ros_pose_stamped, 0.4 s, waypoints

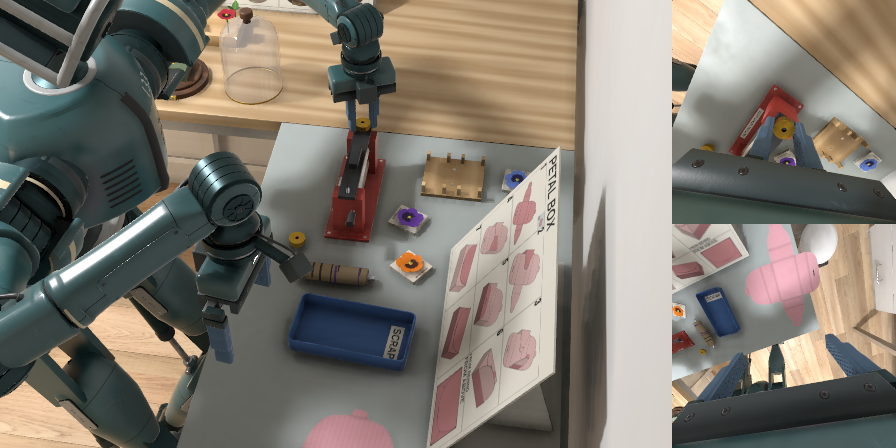R 407 -274 367, 0 0 -100, 0 -100 0, 110. L 354 375 115, 1 1 -100, 86 51 1, 27. Base. Camera 765 -936 1305, -23 65 -73, 95 31 -3
right_pose: {position: {x: 0.4072, y: -0.2735, z: 0.3673}, orientation: {x: -1.000, y: 0.000, z: 0.000, w: 0.000}}
right_gripper: {position: 0.1100}
left_pose: {position: {x: 0.3535, y: 0.3751, z: 0.1154}, orientation: {x: 0.492, y: 0.870, z: 0.005, w: 0.003}}
left_gripper: {position: 0.0269}
base: {forward: 0.0000, left: 0.0000, turn_left: 0.000}

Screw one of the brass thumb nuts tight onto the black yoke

right_pose: {position: {x: 0.4072, y: -0.2735, z: 0.3671}, orientation: {x: -1.000, y: 0.000, z: 0.000, w: 0.000}}
left_pose: {position: {x: 0.3536, y: 0.3752, z: 0.1145}, orientation: {x: 0.832, y: 0.554, z: 0.004, w: 0.001}}
left_gripper: {position: 0.0237}
base: {forward: -0.0001, left: 0.0000, turn_left: 0.000}
